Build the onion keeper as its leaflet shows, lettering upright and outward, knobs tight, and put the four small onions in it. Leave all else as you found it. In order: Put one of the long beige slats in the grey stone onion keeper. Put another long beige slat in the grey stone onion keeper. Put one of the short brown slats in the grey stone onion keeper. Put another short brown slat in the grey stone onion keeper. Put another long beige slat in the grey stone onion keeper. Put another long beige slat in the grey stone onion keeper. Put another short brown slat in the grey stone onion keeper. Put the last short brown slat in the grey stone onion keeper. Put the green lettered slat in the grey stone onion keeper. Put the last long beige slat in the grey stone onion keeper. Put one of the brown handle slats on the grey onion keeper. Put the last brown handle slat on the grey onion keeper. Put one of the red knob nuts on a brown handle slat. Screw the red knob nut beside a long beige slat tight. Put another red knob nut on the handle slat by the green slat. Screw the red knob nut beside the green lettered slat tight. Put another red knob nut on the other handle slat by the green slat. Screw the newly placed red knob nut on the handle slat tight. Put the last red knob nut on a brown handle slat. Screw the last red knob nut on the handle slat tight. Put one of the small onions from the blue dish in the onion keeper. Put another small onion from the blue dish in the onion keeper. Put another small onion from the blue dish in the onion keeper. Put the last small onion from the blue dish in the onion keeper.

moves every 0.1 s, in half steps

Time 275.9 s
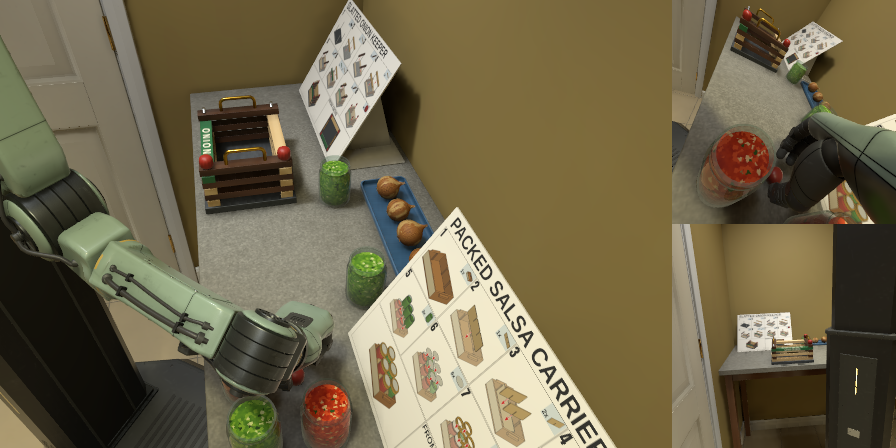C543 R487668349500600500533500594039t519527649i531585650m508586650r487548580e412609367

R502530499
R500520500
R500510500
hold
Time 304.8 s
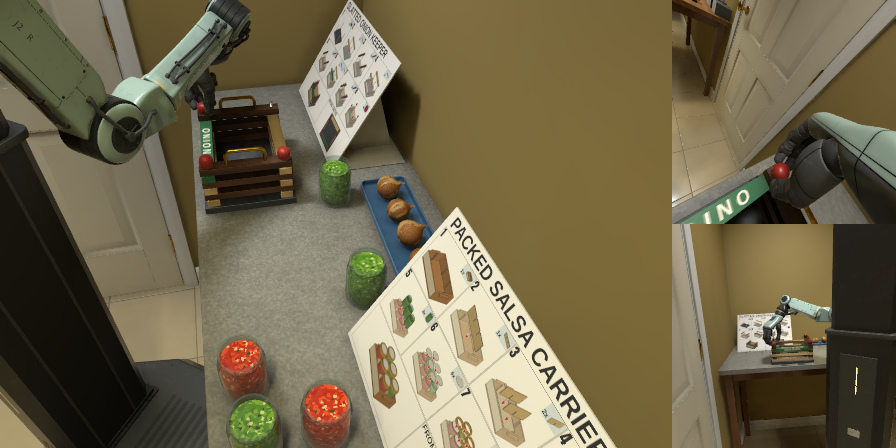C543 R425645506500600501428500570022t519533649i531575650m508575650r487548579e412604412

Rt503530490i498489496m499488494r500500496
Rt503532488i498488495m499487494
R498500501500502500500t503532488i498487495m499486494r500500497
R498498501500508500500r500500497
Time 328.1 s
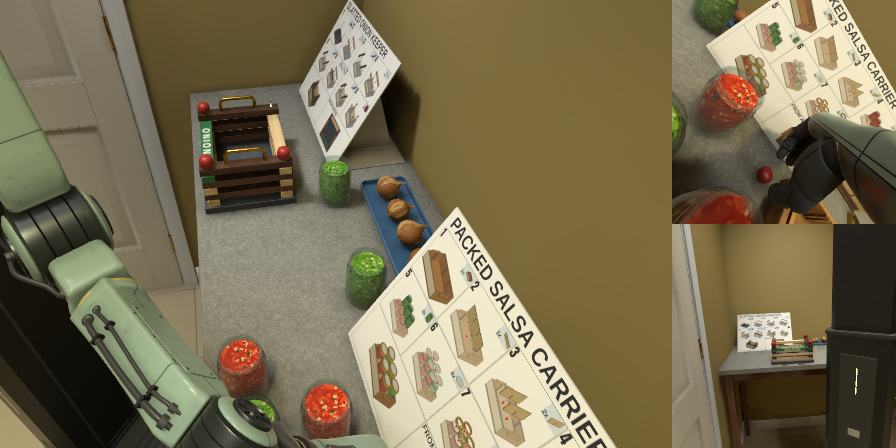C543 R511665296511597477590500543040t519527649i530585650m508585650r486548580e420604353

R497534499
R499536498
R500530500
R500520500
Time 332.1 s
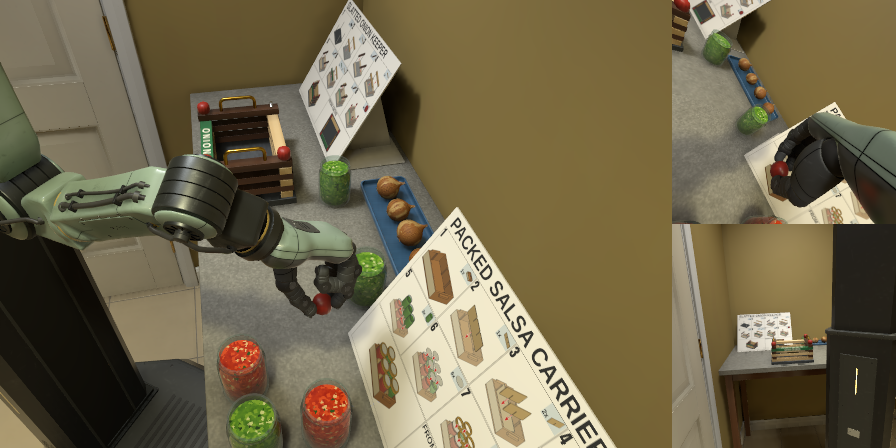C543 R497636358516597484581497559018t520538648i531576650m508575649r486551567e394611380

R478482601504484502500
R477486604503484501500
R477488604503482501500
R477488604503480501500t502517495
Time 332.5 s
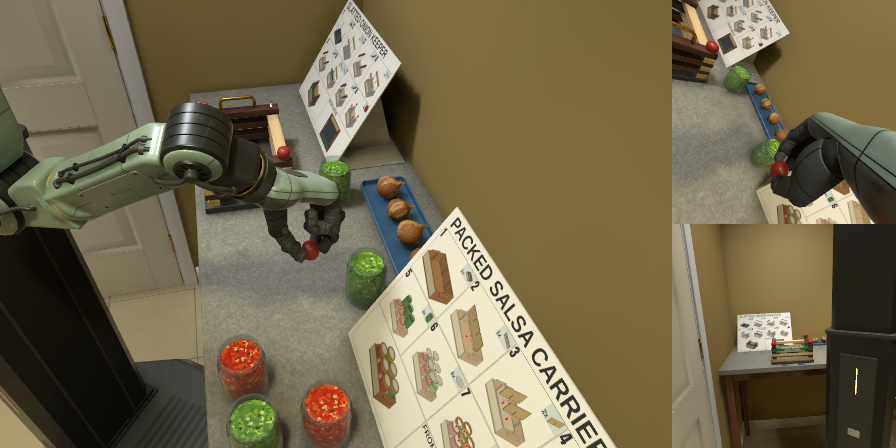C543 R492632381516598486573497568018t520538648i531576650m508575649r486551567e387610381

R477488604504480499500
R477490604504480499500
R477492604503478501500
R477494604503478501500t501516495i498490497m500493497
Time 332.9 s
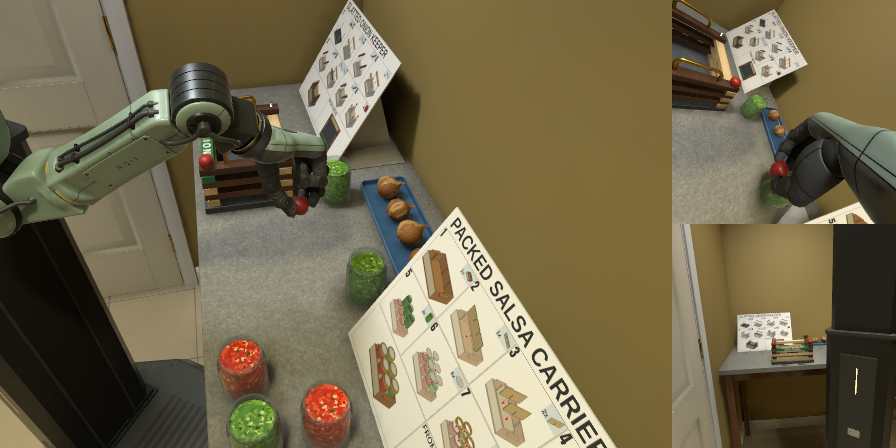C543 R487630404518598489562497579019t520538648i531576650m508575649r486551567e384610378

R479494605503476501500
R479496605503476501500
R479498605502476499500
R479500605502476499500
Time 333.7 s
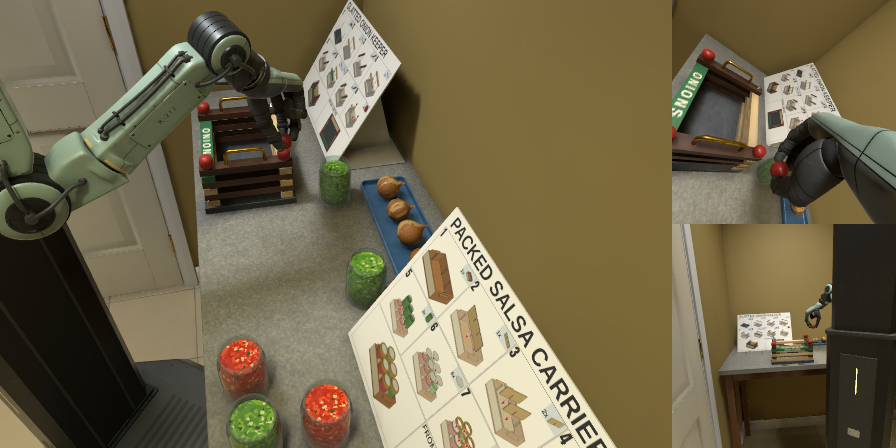C543 R477629450522598495531498595019t520538648i531576650m508575649r486551567e396611380

R476508605502474499500
R479508605502476499500
R479508605502476499500
R479510605502474499500
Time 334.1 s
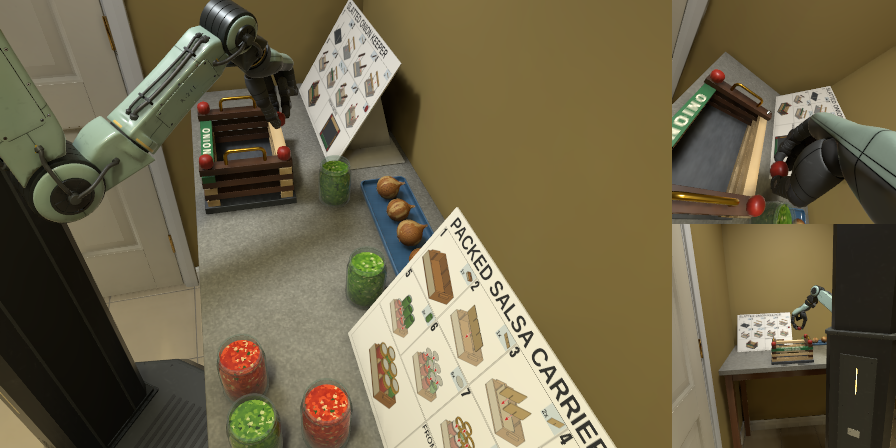C543 R472631473523597499513498599019t520538648i531576650m508575649r486551567e404610388

R477512604501474497500
R476514605499474498500
R476516605499474498500
R479516603502474499500
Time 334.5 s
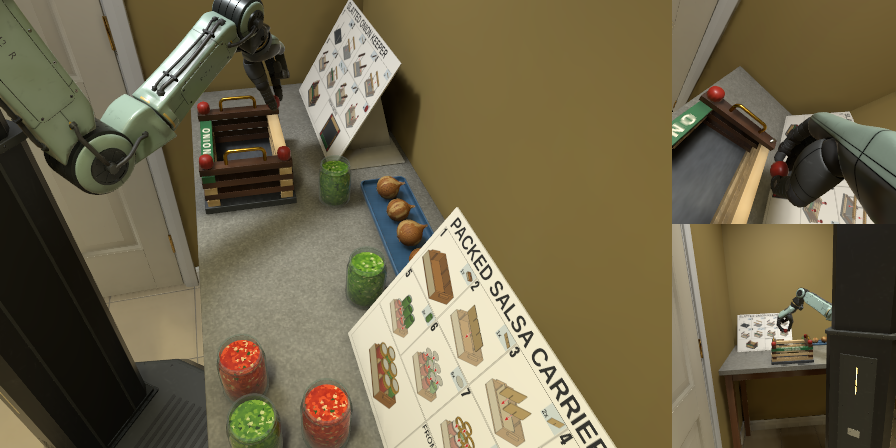C543 R467634496525597501493501600019t520538648i531576650m508575649r486551567e412607401

R481518591502476499500
R483520576501480497500
R489518548502488499500
R494514523502494499500
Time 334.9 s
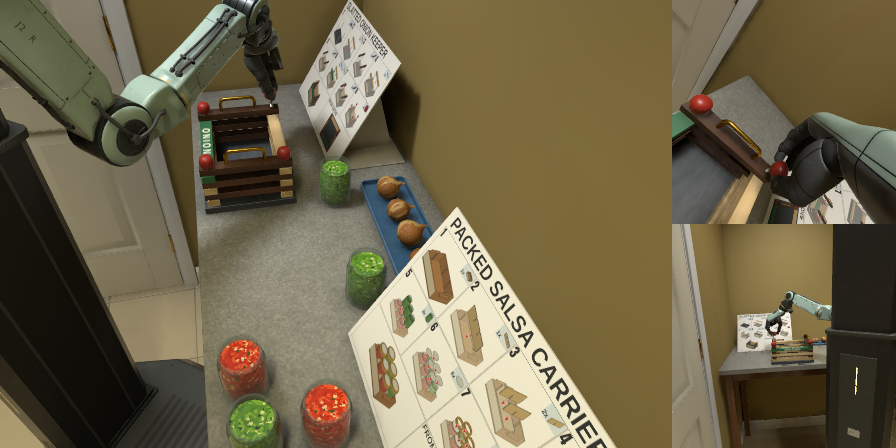C543 R464639513525597504479502598019t520538648i531576650m508575649r486551567e416603412

hold
Rt501510497i498492498m500496499
hold
hold
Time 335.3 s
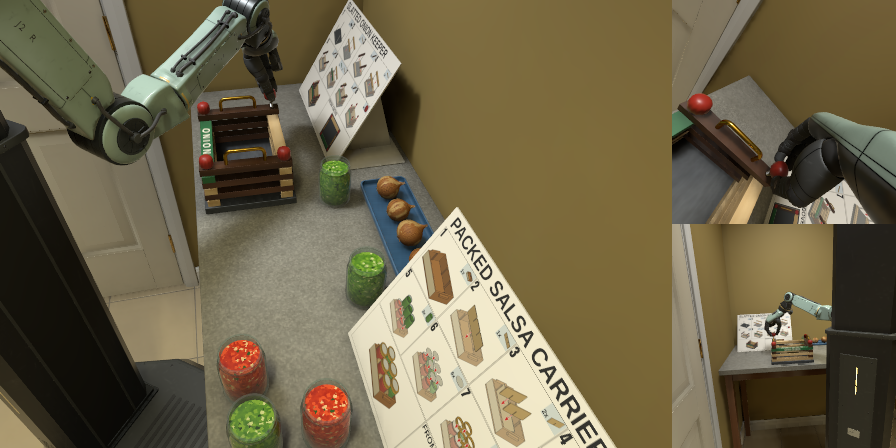C543 R464640514526597505478501598019t520537648i531576650m508575649r486551567e416603412

R503504501503500501500t502511497
R504508499
R504508499
R502508499
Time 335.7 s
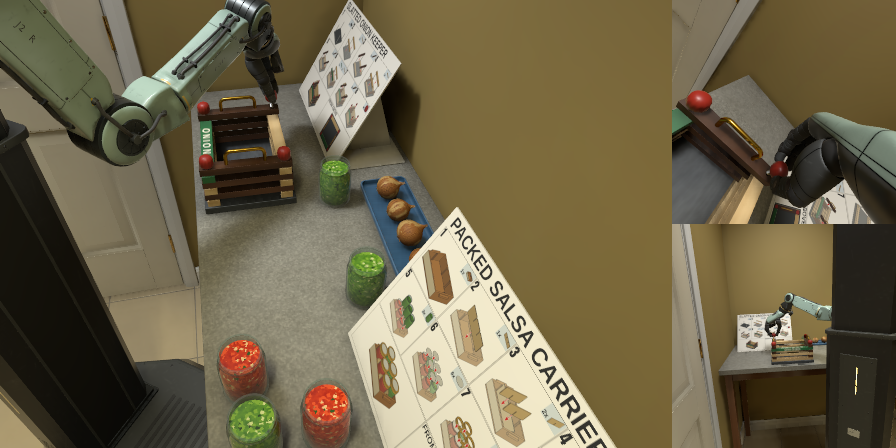C543 R464641514525597506478500598019t521537648i531576650m508575649r486551567e416603411

R500510500
R500510500
R500510500
R499514498t501512497i498492497m500496498
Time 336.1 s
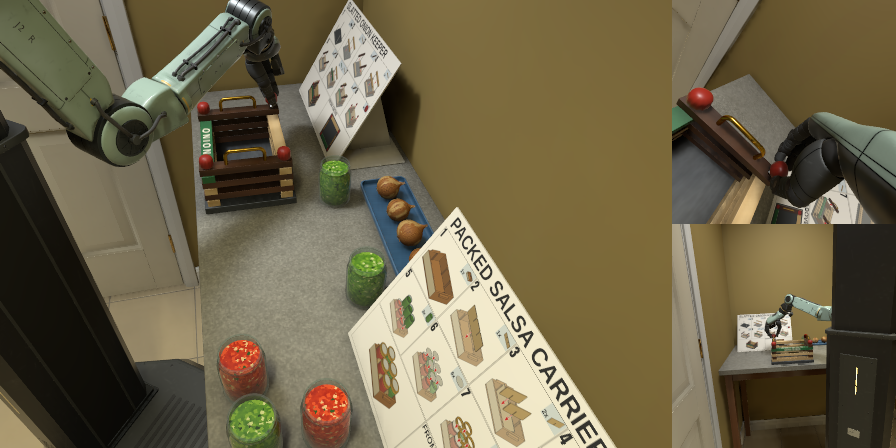C543 R464643514525597506478500598019t521537648i531576650m508575649r486551567e416603411

Rt501515496i498490497m500495498
R502504499t500512497i498492497m500496498
Rt500516495i498490497m500495498
Rt501518495i498489497m500494498
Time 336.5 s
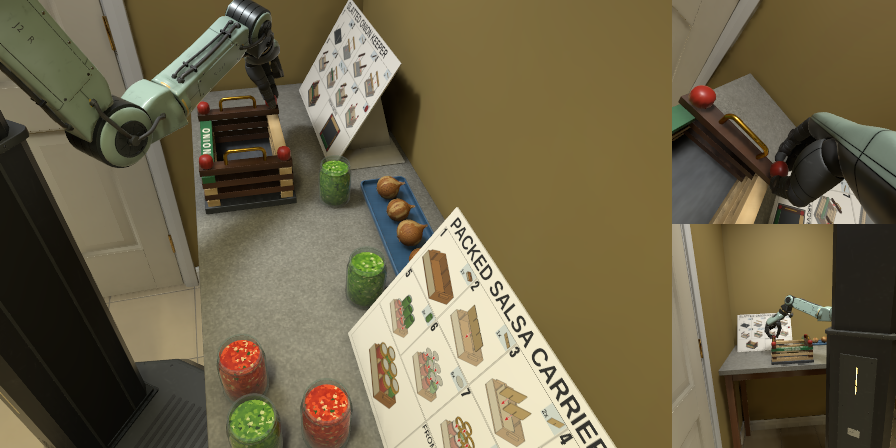C543 R464644514525597506478500598019t521537648i530576650m508574649r486551567e415603411

Rt501515495i499491497m500495498
Rt500505499i500497499m500498499
Rt500499500i500501500m500501500
Rt500499500
Rt500499500i499501500m500501500
Rt500499500m500501500
Rt500497500i500502500m500503500
Rt499494500i500505500m500507500r500499504
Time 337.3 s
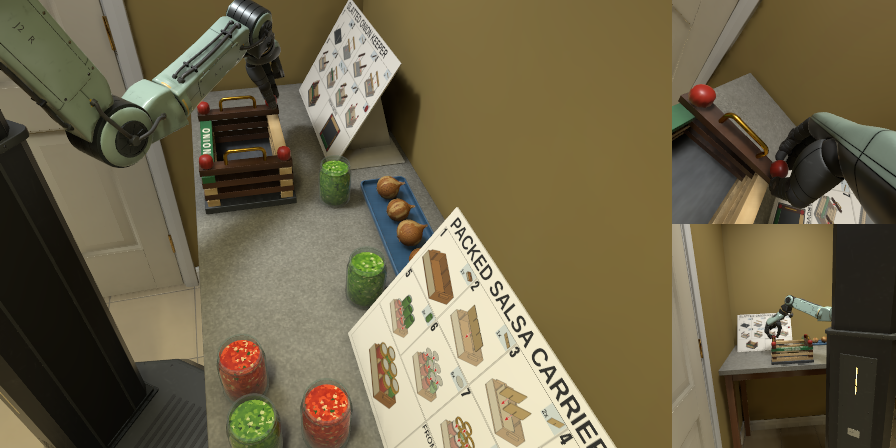C543 R464644514525597506478500598025t521535648i531580650m508577649r486551567e415603411

Ri500506500r500499506
Rt499497500i500503500m500504501r500499506
R497498502501500502500i500499500r500499506
R482498517499500510500t499499500r500499506
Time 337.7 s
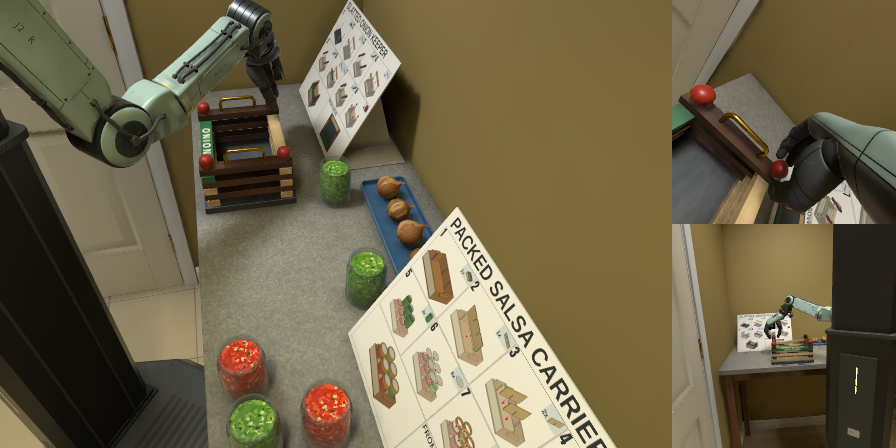C543 R464644514525597506478500598035t520530648i531584650m508583650r486550575e415603411

R468500531496500519500r500499505
R474500541495500522500
R489498545495500522500
R511498546495500522500t499509499
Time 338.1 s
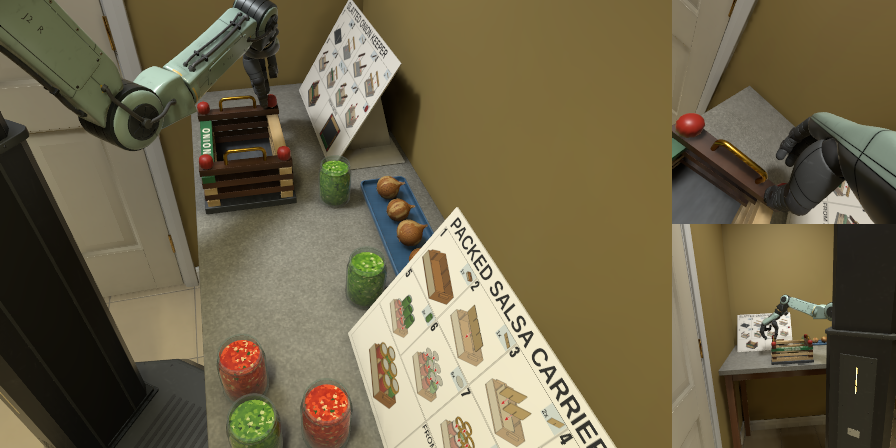C543 R458644521510600502479500598044t523521649i531583650m508583650r486549579e420599419

R531498537496500519500t496512499
R543498515499500513500t492509499
R548498492t488505499
R532502469t492498500
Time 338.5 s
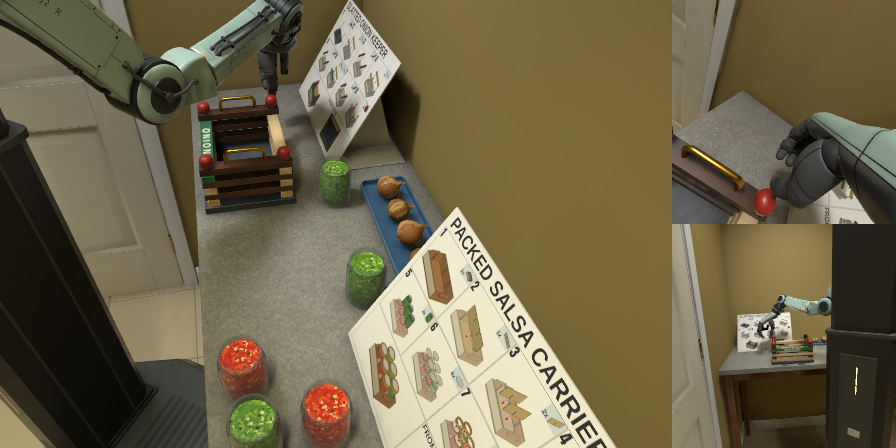C543 R465644525500600500479500598027t519537647i531583650m508583650r486549579e427593426

R513500458t496495501
R491500458t500493501
R475502469t502493501
R465502490t505494501
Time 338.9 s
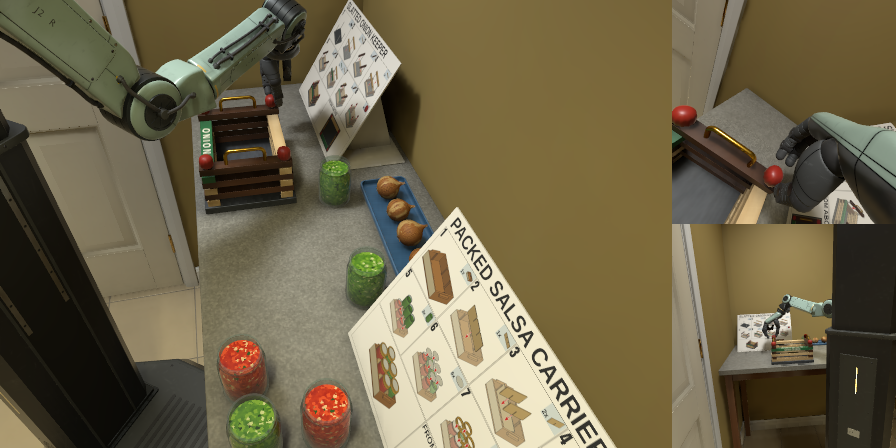C543 R465644517500600501479499598035t512529648i531583650m508583650r486549579e425597419

R463500510t507498501
R471500529t508502501
R483500540t507507500
R504500543t504512499
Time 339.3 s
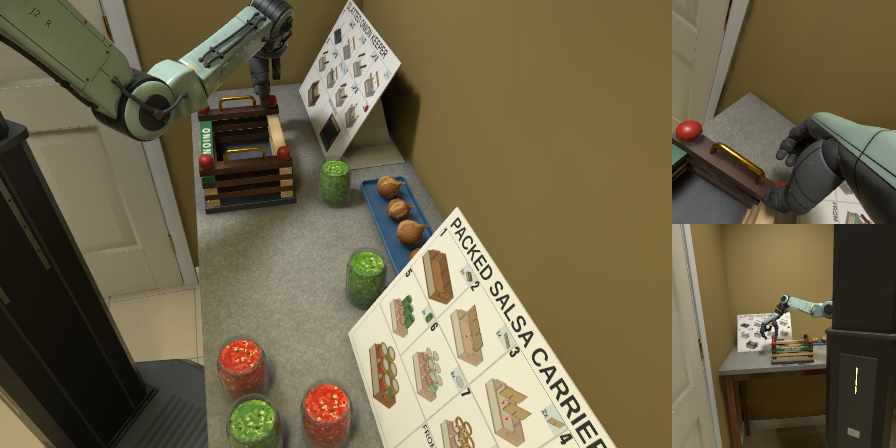C543 R459645521499600500479500598046t523519650i531583650m508583650r486549579e423597421

R524498537t499514498
R538498518t494512498
R544500495t491504499
R533502471t491498500
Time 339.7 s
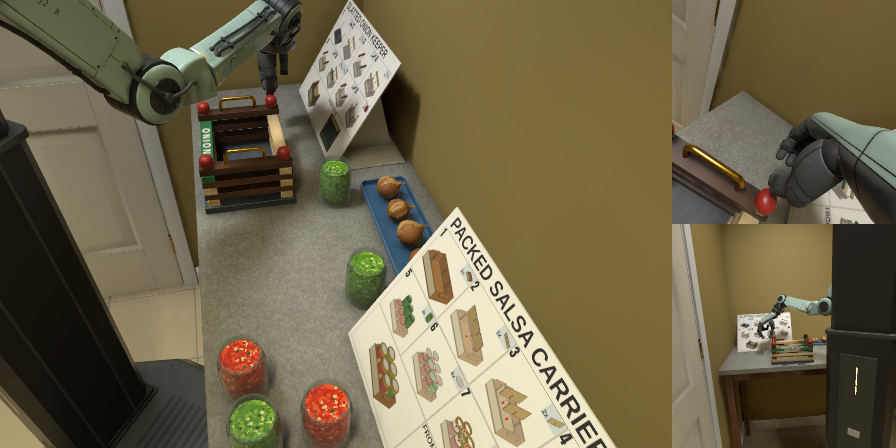C543 R464644525500600500479500598024t523540647i531583650m508583650r486549579e427594426

R516502458t493492502
R493502457t497489502
R474502464t501487503
R462504487t506489502
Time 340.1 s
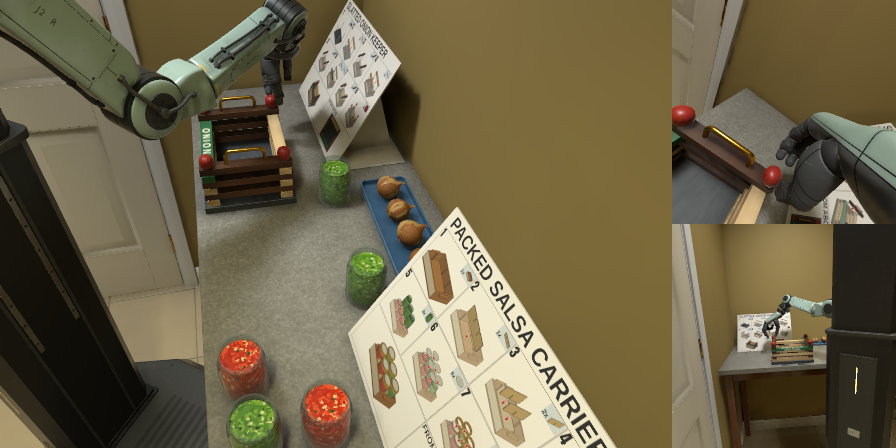C543 R465644517500600501479499598034t512530648i531583650m508583650r486549579e425597419

R459504508t508495501
R471500529t507500500
R487500542t505504500
R509498542t501507500
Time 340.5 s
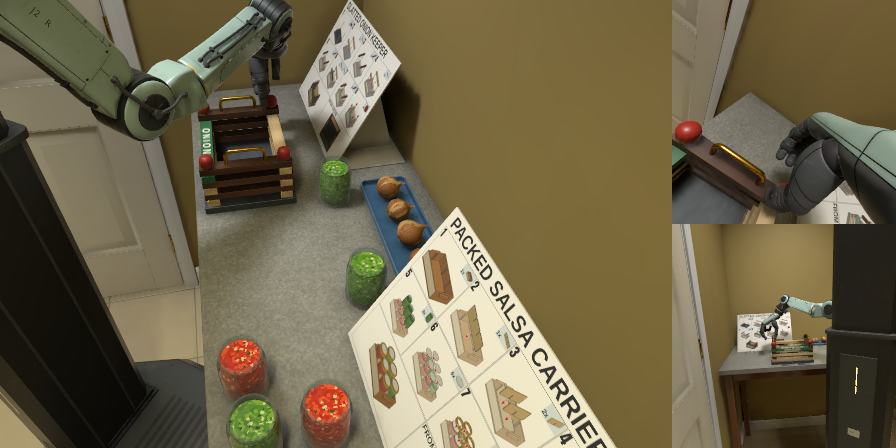C543 R459645521500600500479500598045t524519650i531583650m508583650r486549579e423597421

R525498534t497511499
R537498516t493511499
R544500495t490505499
R536502471t488498500
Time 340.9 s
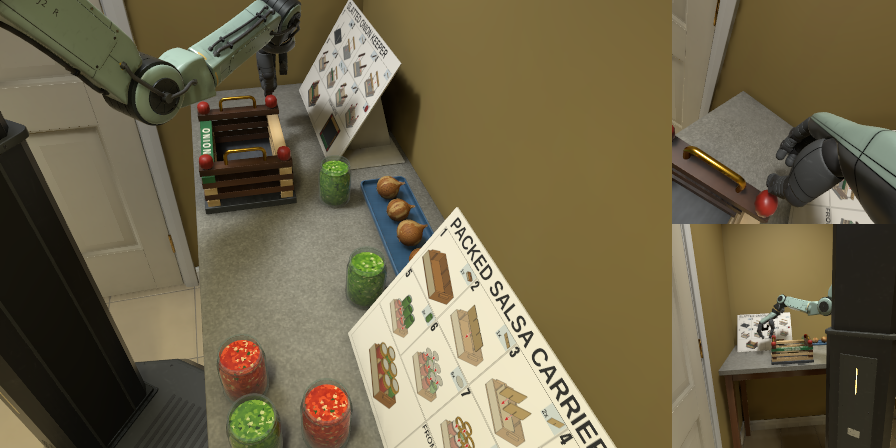C543 R463644526500600500479500598027t527537648i531583650m508583650r486549579e427594425

R519504456t489491501
R496504455t494487502
R474502464t500487502
R463500488t504491502
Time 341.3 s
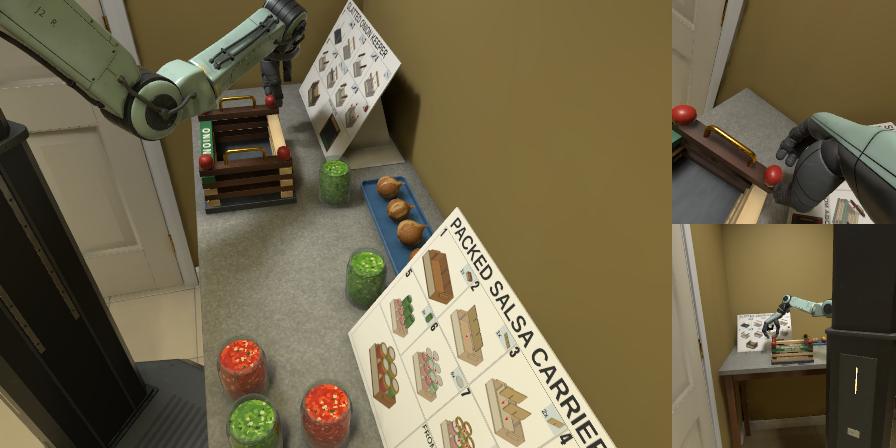C543 R465644517500600501479499598036t513528648i531583650m508583650r486549579e425597419

R463502510t505496501
R474502529t505500500
R488502539t504505500
R508498541t503510499
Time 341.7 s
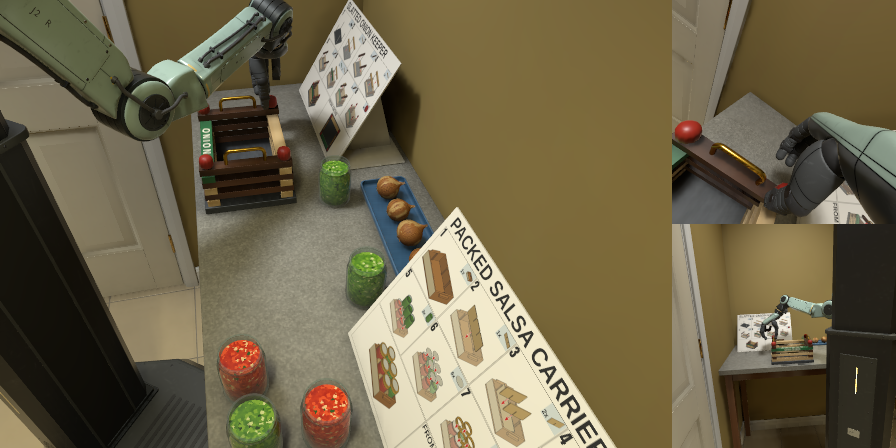C543 R459645521499600500479500598048t522516650i531583650m508583650r486549579e423597421

R526498536t498514499
R539498520t493516498
R548498500t490512498
R539500476t487503499
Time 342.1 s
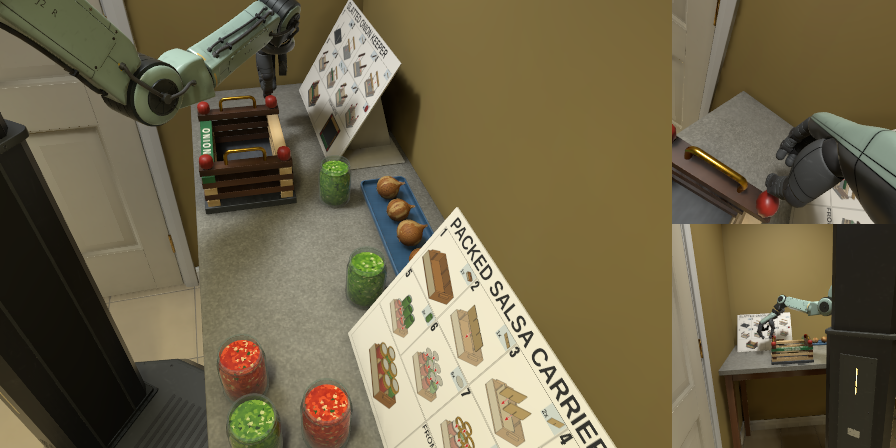C543 R464644525500600500479500598025t525539647i531583650m508583650r486549579e427594425

R523504458t489495501
R507502467t493490502
Rt498489502
R497500499t501492501
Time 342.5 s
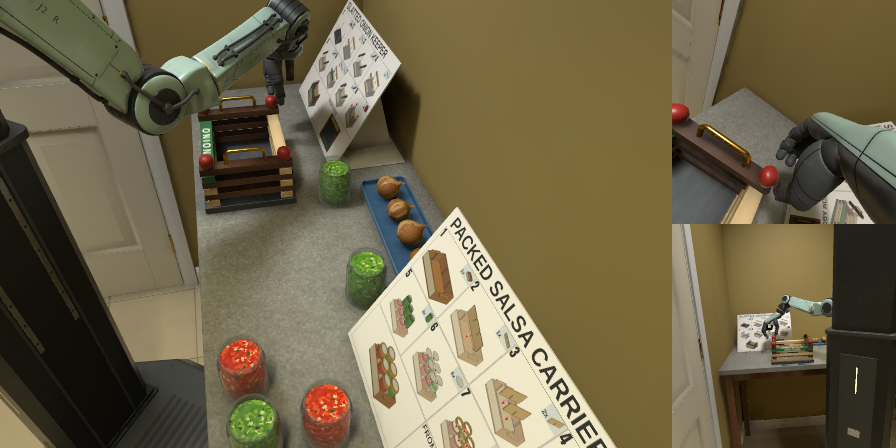C543 R467645519499600501479499598031t514534648i531583650m508583650r486549579e427595422

Rt503494501
Rt504497501
Rt504499501
R493498493t504500500
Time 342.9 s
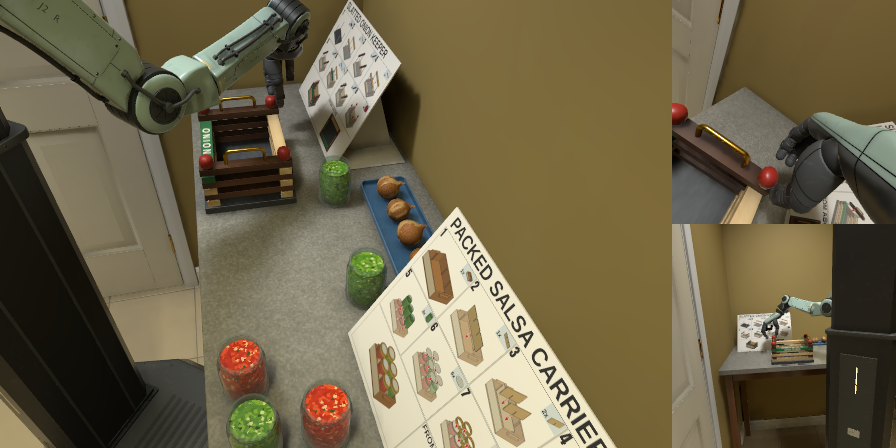C543 R467645520500600500479500598038t516526649i531583650m508583650r486549579e427595422

R482498483t503501500
R471500488t504502500
R463502503
R467500519t505505500
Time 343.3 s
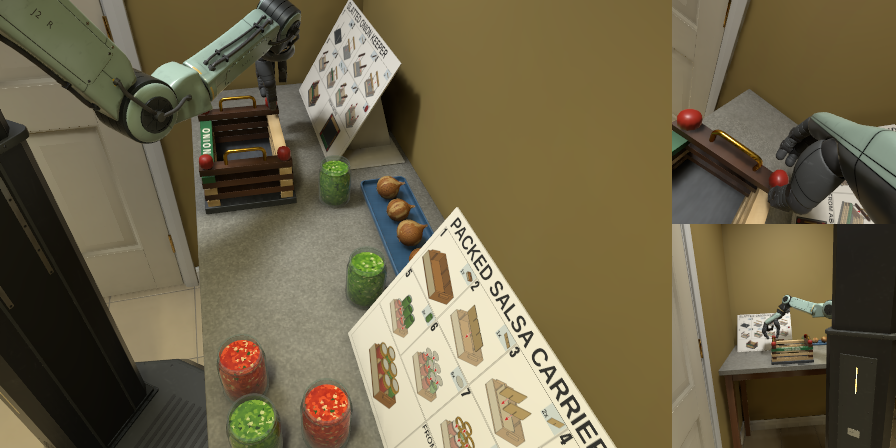C543 R462645517500600500479500598043t517521649i531583650m508583650r486549579e424598419

R478500536t505509499
R494500545t502512499
R516498542t497514498
R534498526t494510498
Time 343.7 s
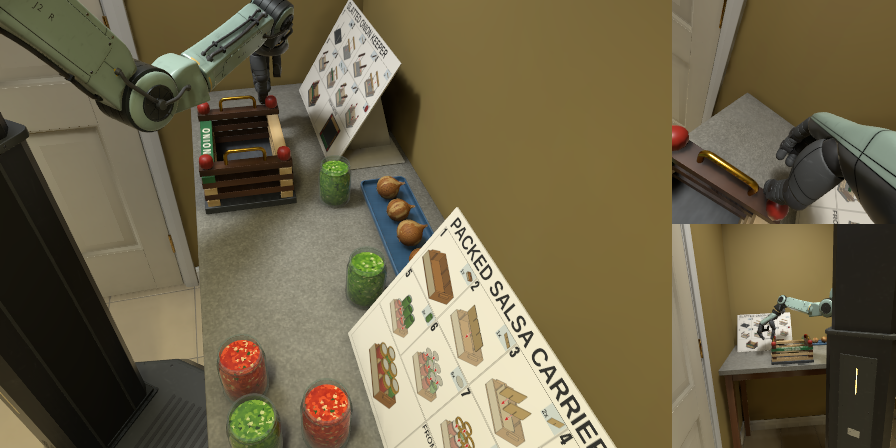C543 R460645525500600500479500598033t526531649i531583650m508583650r486549579e425595425

R543500503t493504499
R534500480t496500500
R519498463t498497501
R500498460t500495501
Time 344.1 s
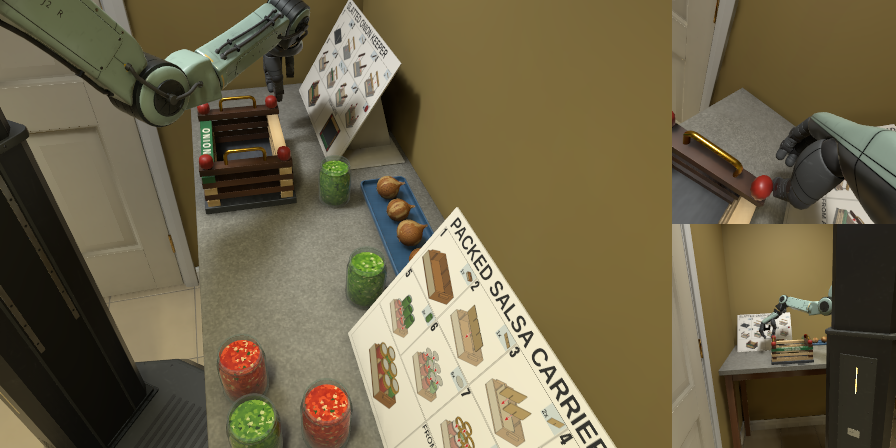C543 R467645523500600500479499598028t518536647i531583650m508583650r486549579e428594424

R482500466t502492501
R468502478t505491502
R459502496t508494501
R471502503500484500500t507502500i500497500m500497500
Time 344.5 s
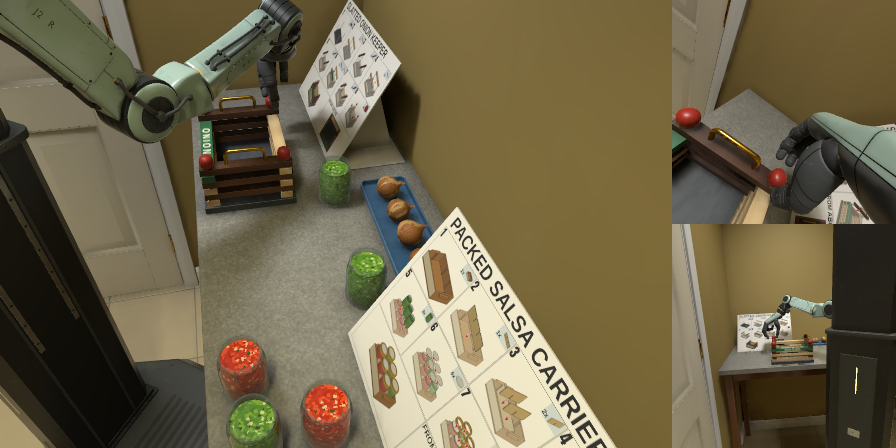C543 R463645517500600500479499598042t515522649i531583650m508583650r486549579e424598419

R502502492500458500500t505514498m500497499r500500499
R525504483500440500500t503526495i499493498m500492497r500500497
R521502488500430500500t502533491i499489496m499489495r500500496
R511498498500428500500t501528492i499490497m499490497r500500496
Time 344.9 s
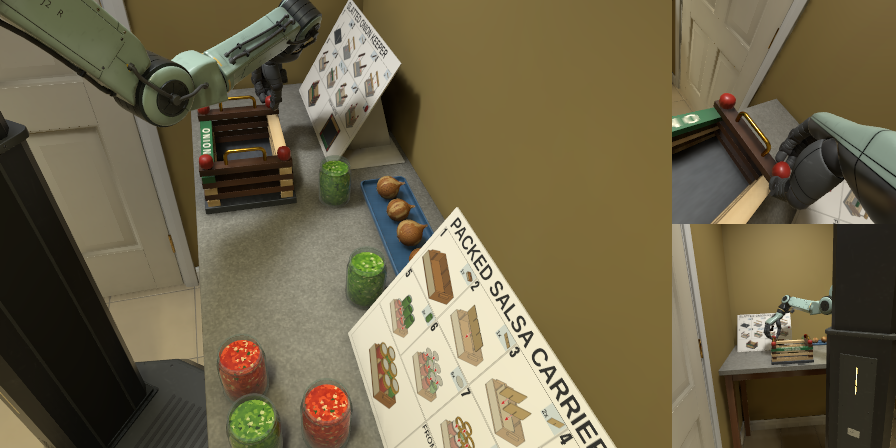C543 R464646514500600500441500581020t523537647i530576648m508576647r486549577e432592425

R502496506500452500500t499520493i499493498m500494498r500500497
Rt499521492i498490497m500492497r500500497
R499496506500504500500t499524491i498486496m500489496r500501497
R499496506500518500500t499525491r500501497
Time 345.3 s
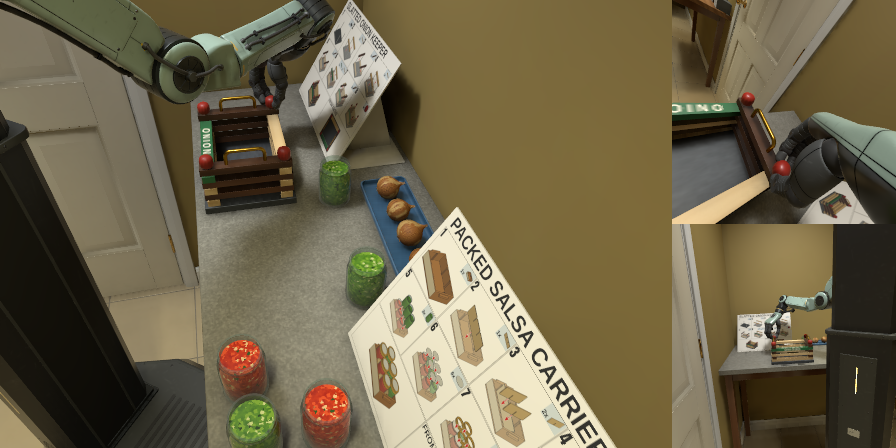C543 R465646514500600500427500568018t523539647i530576648m508575647r486549572e436587430

R501498504500542500500i499487497m500490497r500501497
R501498504500564500500r500501497
R501498504502574499500r500501497
R502498506502574499500
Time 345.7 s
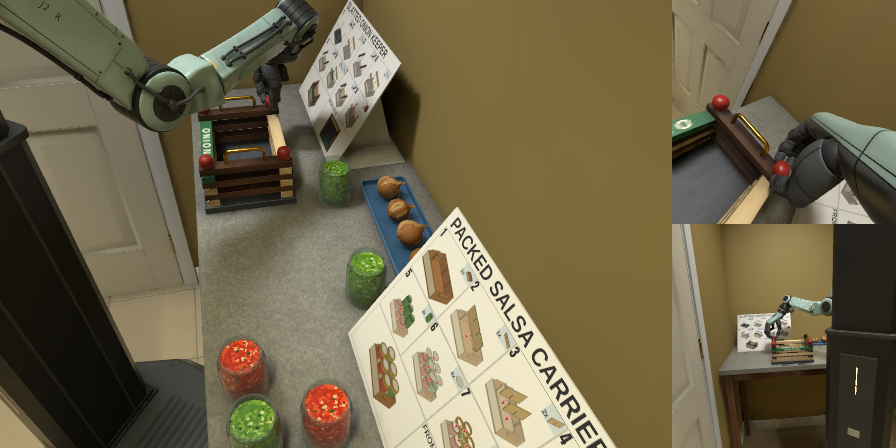C543 R464646514500600500455500589018t522538647i531575649m508575648r486551569e428596421

R502498506502570499500
R502498506502568499500
R502498506502566499500
R503498505502564499500
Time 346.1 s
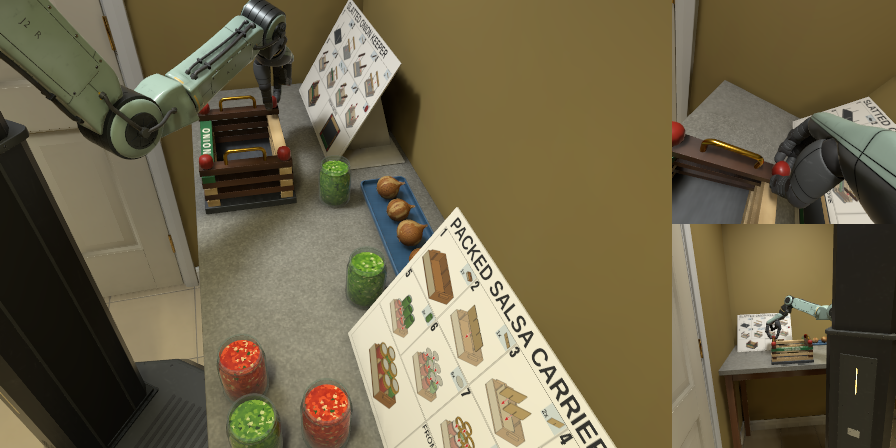C543 R464646514499600500512500599018t522538648i531575649m508575648r486551567e418602413

R503498505502562499500
R503498505500560500500
R504498507500560500500t501524491i498490496m499491496r500501500
R504498507501546497500t500511497i499496499m500496499
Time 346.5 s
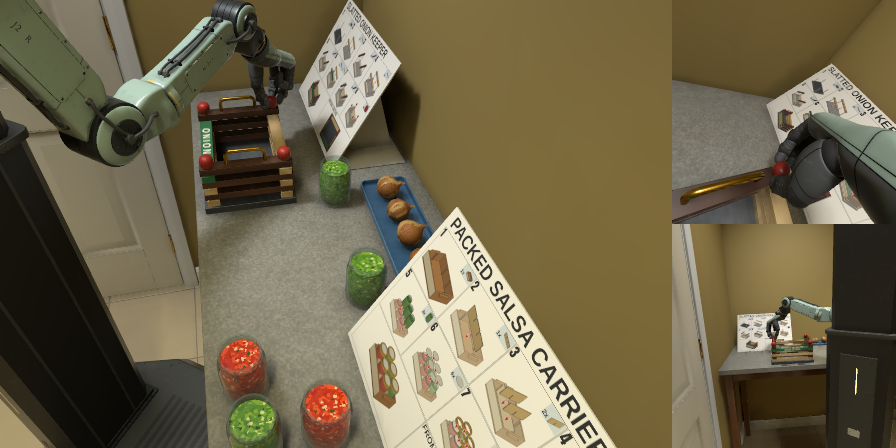C543 R464646514498600500555501583018t522537648i531575649m508575648r486551567e412604412

R503498505501522497500t500501500i500501500m500501500r500499500
R505498504502508499500t500501500r500499500
R505498504t500500499i500501500m500501500
Rt500501499i500501500m500501500
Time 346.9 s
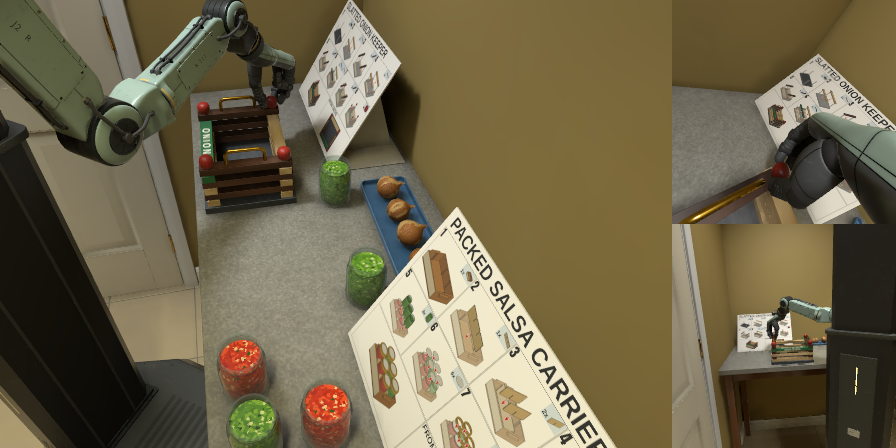C543 R464646514499600501564500577023t522534648i531576649m508576648r486551567e411604412

Rt500501499i500502500m500503500
Ri500501500m500501500
R500498500500482500500t500503499
R499498498500456500500
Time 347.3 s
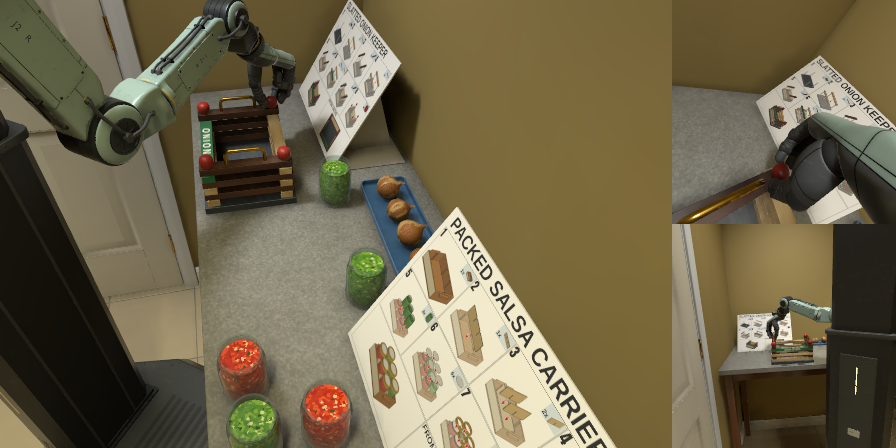C543 R464645515499600501559500580026t522533648i531577649m508577648r486551567e412604412

R501500497500442500500t500504499
R503500498500440500500
R502500499500438500500
R500500500502438499500t497498501i500502501m500503502r500498509
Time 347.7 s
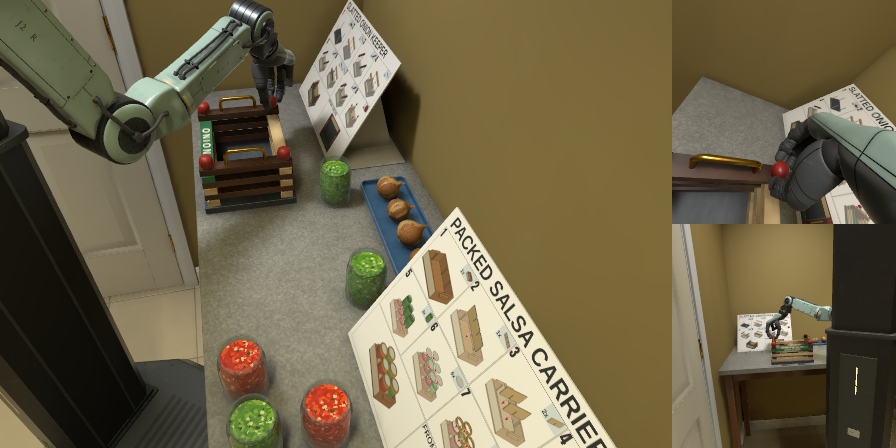C543 R464646514500600500518500598024t523535647i531578649m508577648r486551567e417602413

R500498500500436500500t497503500i499499500m500500501r500498511
R500498500500432500500t497498501i500502500m500503501
R500498500501430502500t499498501m500501500r500500505
R500500500501428502500r500500502
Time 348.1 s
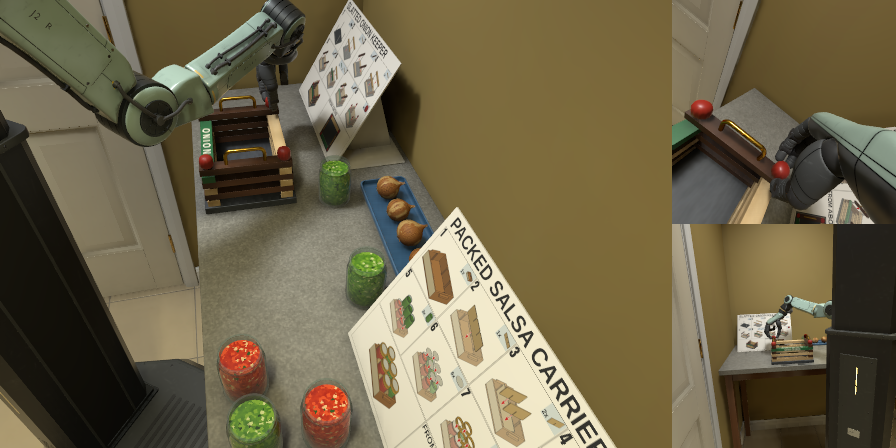C543 R464646514501600501468500595028t519533648i531579649m508580650r486549579e426597419

R500500500500426500500
R500498500498426501500t500501500
R500496500498448501500t500505500i500497500m500496500
Rt500505500
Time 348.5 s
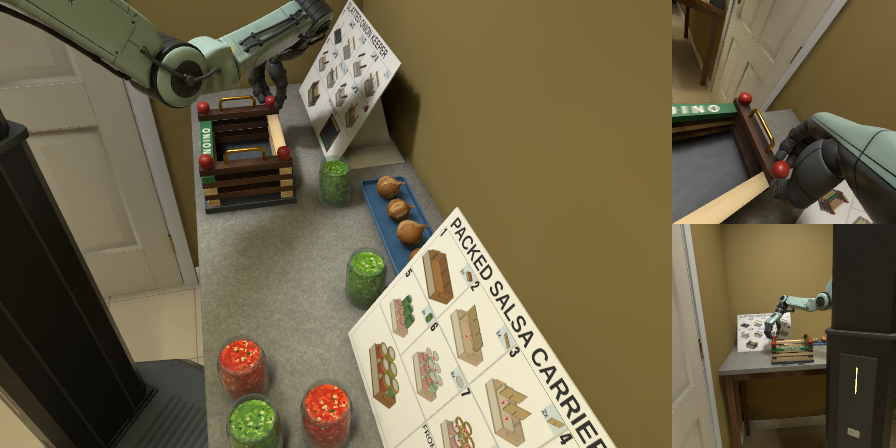C543 R465645514501600501426500568026t519534649i531579649m508579650r486549580e436587430

Rt500505500i500497500m500496500
Rt500502499i500501500m500499500
Rt502514496i499495499m500494498r500500498
Rt503525492i498489497m499489495r500500496
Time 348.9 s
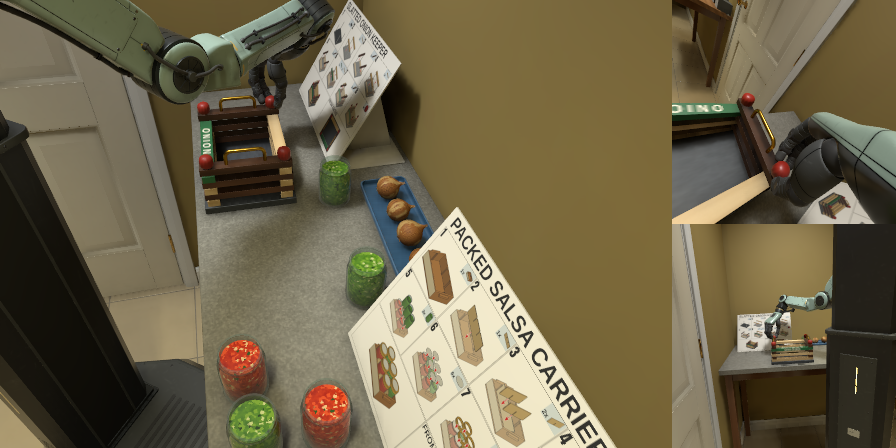C543 R465645514500600501425500567021t519537648i531578649m508576650r486549579e437586430

Rt503521493i499491497
Rt502521493i499491497r500500496
R498500501500506500500t502523492i498490497m500489495r500500497
R498500501500514500500t503525491i498488497m500487495r500500497
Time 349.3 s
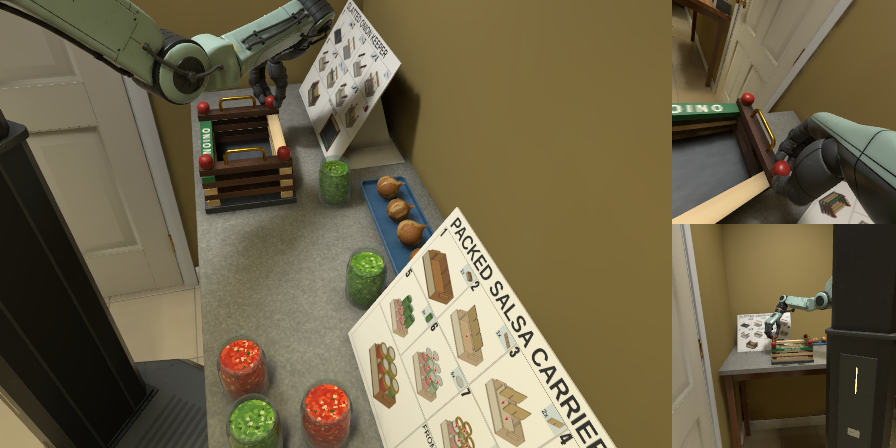C543 R465646514500600500427500568019t519538648i531577649m507575649r486549574e436587430

R498500501500538500500t503528489i498487496r500501497
R498500501500564500500t504529489i498486496m500486495r500501497
R498500501500574500500r500501497
R498500501502572499500m500487494r500501497
